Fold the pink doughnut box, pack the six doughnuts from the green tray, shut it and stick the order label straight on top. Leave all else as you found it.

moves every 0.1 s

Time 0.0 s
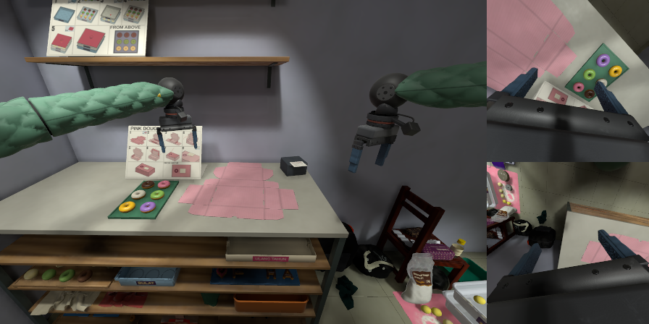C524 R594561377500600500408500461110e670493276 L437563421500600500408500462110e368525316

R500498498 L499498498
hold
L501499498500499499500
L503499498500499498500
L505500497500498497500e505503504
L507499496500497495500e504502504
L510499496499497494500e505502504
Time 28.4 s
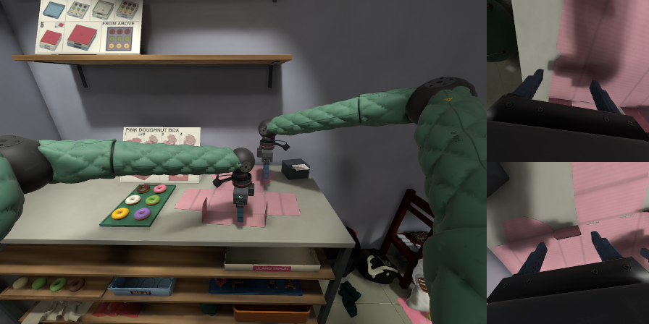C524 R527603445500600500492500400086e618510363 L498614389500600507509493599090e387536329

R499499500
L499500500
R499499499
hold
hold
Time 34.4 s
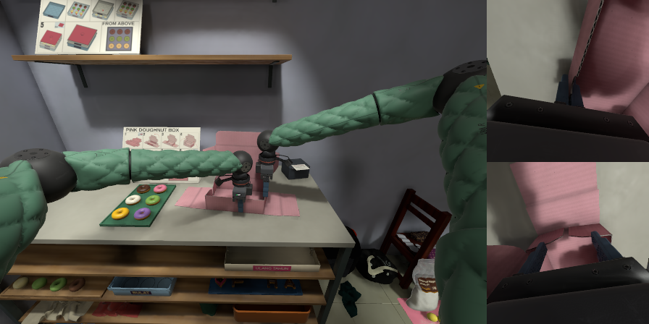C524 R524608417500600501488501401085e623503356 L497623401500600500513500599001e393544333

R499505496
hold
hold
R500504497500500500494 L500498500500499500512
hold
R500505497
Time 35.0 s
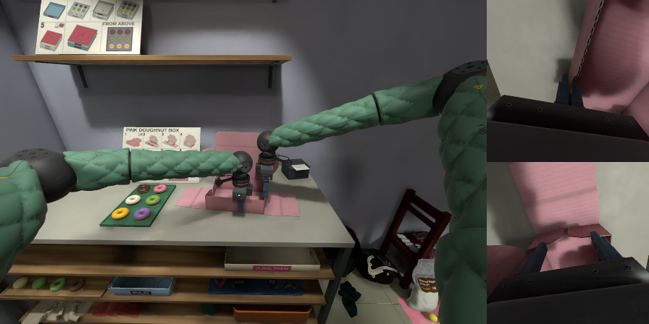C524 R524608417500600500488500401085e624503356 L497623401500600500513500599005e393544333

L500496499
R501504499 L500486498
L499474499e503491500
L495460501e501483498
L488454503500498500500e497482496
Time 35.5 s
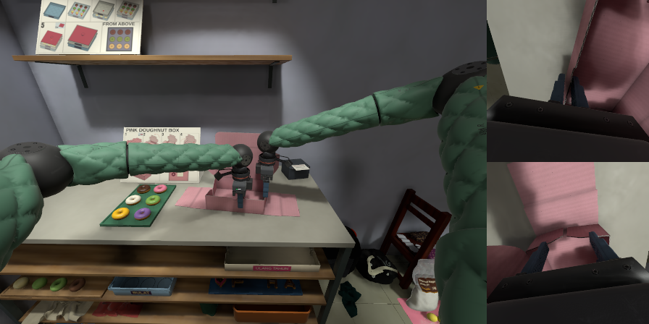C524 R524609417499600500488500401079e624503356 L497614401500600500512500599013e393539332

R500504500 L470458511500490500500e488483492
L453471518500481500500
L440482523501474500500
L438492524501470501500e477498488
L436497524501468501500
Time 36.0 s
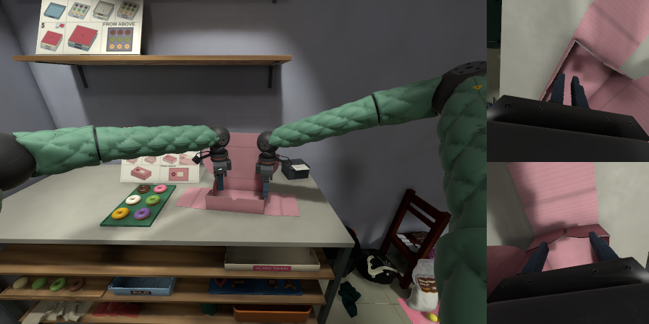C524 R524609417500600500488500401079e624503357 L474601411499600501478499597013e381532325

L436499523501467502500
L434503521501467502500e481506490
L436506519502468501500e483505491
L434508519502468501500e484508492
L436509518502468501500e488509495
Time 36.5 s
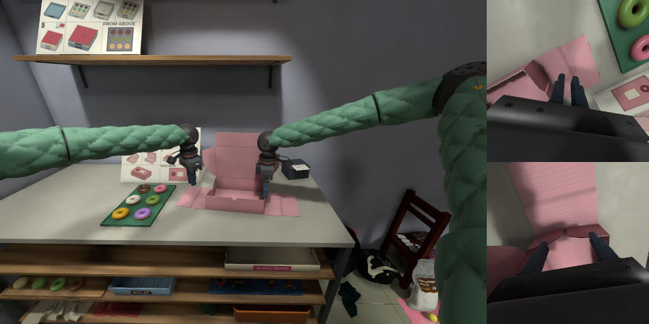C524 R524609417500600500488500401079e624503357 L441603422497600502428496570013e369532319

L443512516501467502500
L457514512501468501500
L473519507502468501500
L486520503502469501500e505511506
L497513500501481501500
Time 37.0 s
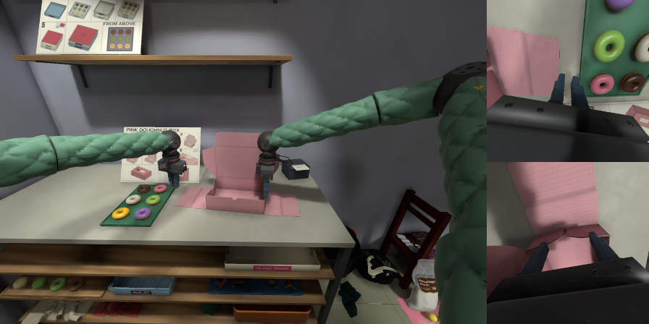C524 R524609417500600500488500401079e625503356 L422612428494600501402494519013e366536317

hold
hold
L499499499500500500500
L500502499500500500486
L502515499
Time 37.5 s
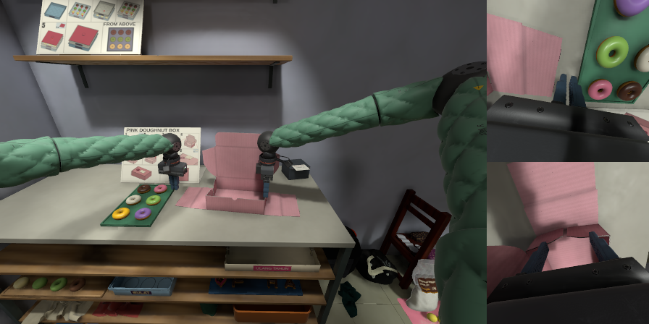C524 R524609417500600500488500401079e624503356 L422615428493600501401493512000e366536317

L504527500
L504526500
L504516499
L504509498
L504506498e509508508
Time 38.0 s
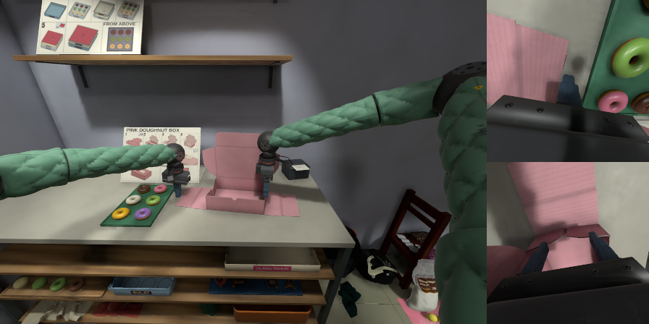C524 R524609417500600500488500401079e624503356 L424625428493600501401493512000e367542319

L505503498e509505507
L506501498
L506499498
L504495499
L504490499
